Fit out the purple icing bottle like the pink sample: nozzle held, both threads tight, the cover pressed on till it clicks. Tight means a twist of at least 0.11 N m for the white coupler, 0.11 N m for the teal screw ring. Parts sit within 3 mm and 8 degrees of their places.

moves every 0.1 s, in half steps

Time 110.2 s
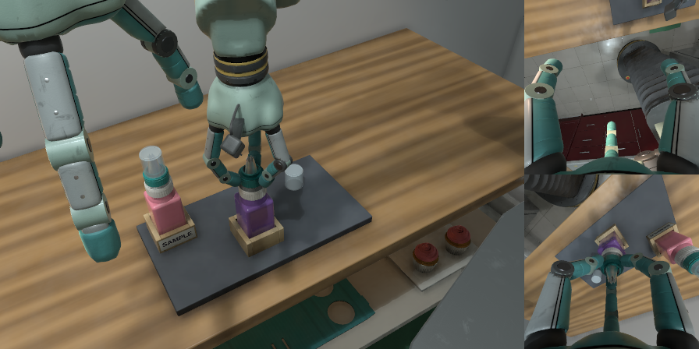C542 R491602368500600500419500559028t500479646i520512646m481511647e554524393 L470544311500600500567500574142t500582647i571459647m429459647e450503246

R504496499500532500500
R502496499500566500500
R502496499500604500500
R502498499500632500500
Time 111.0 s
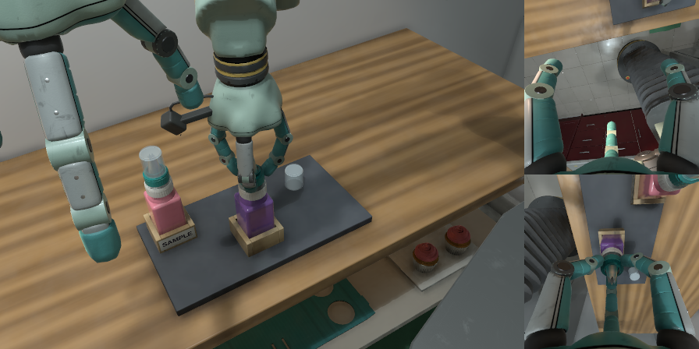C542 R491602368500600500516500599028t500479646i520511646m481511646e555527394 L470544311500600500567500574142t500582647i571459647m429459647e450503246

R503498501500664500500t500521489i475486484m527485483
R503496501500664500500
R504496499500664500500
R504498499500664500500
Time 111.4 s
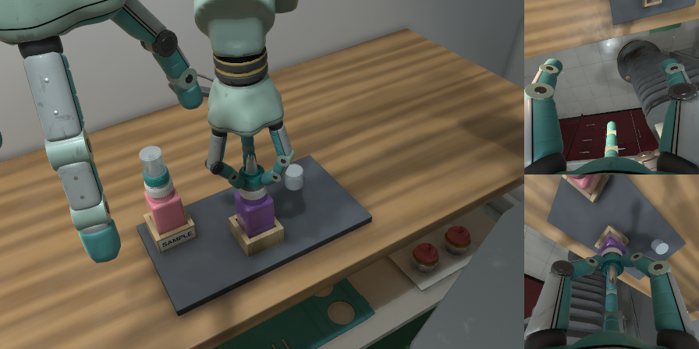C542 R491602368500600500586500550027t500479646i520511646m481511646e555532395 L470544311500600500567500574142t500582647i571459647m429459647e450503246

R504498499500662500500
R504498499502662499500
R504498499502662499500
R504498499502664499500
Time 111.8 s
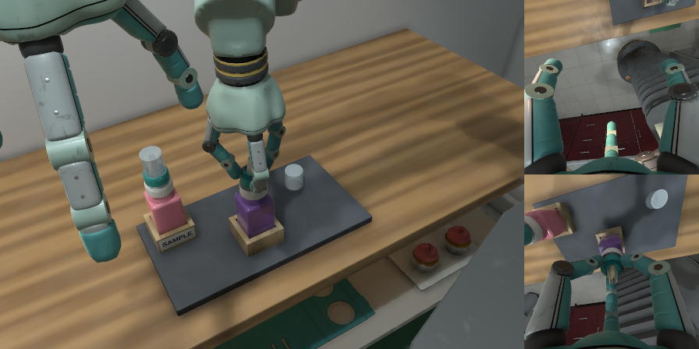C542 R491602368501600500594499466027t500479646i520511646m481511646e555536396 L470544311500600500567500574142t500582647i571459647m429459647e450503246

R502498499500664500500
R504498499500664500500
R504498499500664500500
R504498499500662500500
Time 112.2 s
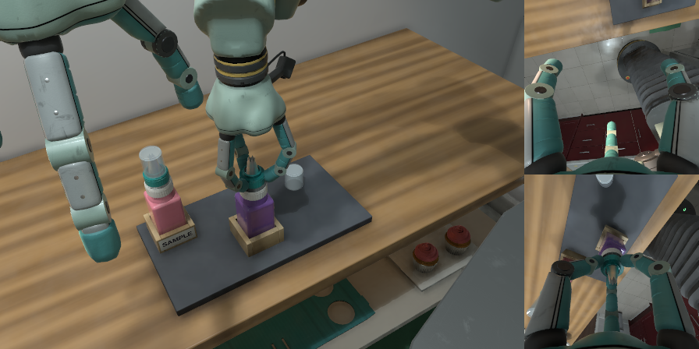C542 R491602368500600500543500410027t500479646i520511646m481511646e555541397 L470544311500600500567500574142t500582647i571459647m429459647e450503246

R504498499500662500500e495544497 Le499504504
R504498499500662500500
R502498499500664500500
R502496499500660500500
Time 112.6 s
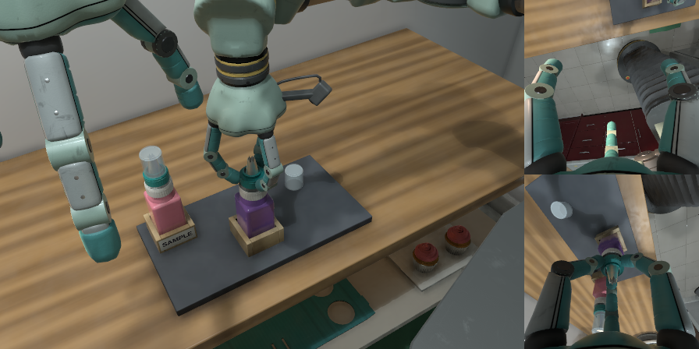C542 R491602368500600500449500414027t500479646i520512646m481511646e555547397 L470544311500600500567500574142t500582647i571459647m429459647e450503246

R502496499500646500500
R504496499500624500500t500515493i480489489m520488488
R504496499500584500500t500505498i493496497m507495497
R504496499500548500500t500499500i501500500m499500500
